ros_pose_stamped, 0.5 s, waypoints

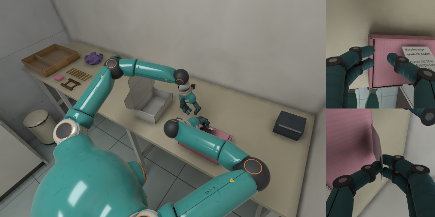R 540 -52 163, 79 -8 -61, 62 13 78, 0, tips 0 -5 144, 12 7 146, -12 6 146. L 581 61 152, 17 -15 -97, 19 -96 19, 19, tips 0 19 146, 12 -17 146, -12 -18 147. Base. Camera 74 -355 855, 43 56 -71, 73 -68 -10
right_pose: {position: {x: 0.5396, y: -0.0520, z: 0.1634}, orientation: {x: 0.604, y: 0.663, z: 0.263, w: 0.355}}
right_gripper: {position: 0.0000}
right_thumb: {thumb_x: 0.0000, thumb_y: -0.0049, thumb_z: 0.1443}
right_index: {index_x: 0.0115, index_y: 0.0070, index_z: 0.1460}
right_middle: {middle_x: -0.0115, middle_y: 0.0065, middle_z: 0.1456}
left_pose: {position: {x: 0.5807, y: 0.0612, z: 0.1523}, orientation: {x: 0.988, y: 0.104, z: 0.076, w: 0.086}}
left_gripper: {position: 0.0192}
left_thumb: {thumb_x: 0.0000, thumb_y: 0.0188, thumb_z: 0.1456}
left_index: {index_x: 0.0115, index_y: -0.0174, index_z: 0.1462}
left_middle: {middle_x: -0.0115, middle_y: -0.0176, middle_z: 0.1466}
base: {forward: 0.0000, left: 0.0000, turn_left: 0.000}

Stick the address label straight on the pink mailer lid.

right_pose: {position: {x: 0.5157, y: -0.0570, z: 0.1214}, orientation: {x: 0.604, y: 0.665, z: 0.260, w: 0.355}}
right_thumb: {thumb_x: 0.0000, thumb_y: 0.0114, thumb_z: 0.1360}
right_index: {index_x: 0.0115, index_y: -0.0106, index_z: 0.1371}
right_middle: {middle_x: -0.0115, middle_y: -0.0113, middle_z: 0.1357}
left_pose: {position: {x: 0.5904, y: -0.0163, z: 0.1323}, orientation: {x: 0.995, y: 0.096, z: 0.027, w: 0.018}}
left_gripper: {position: 0.0196}
left_thumb: {thumb_x: 0.0000, thumb_y: 0.0191, thumb_z: 0.1457}
left_index: {index_x: 0.0115, index_y: -0.0169, index_z: 0.1464}
left_middle: {middle_x: -0.0115, middle_y: -0.0164, middle_z: 0.1455}
base: {forward: -0.0001, left: -0.0007, turn_left: 0.001}
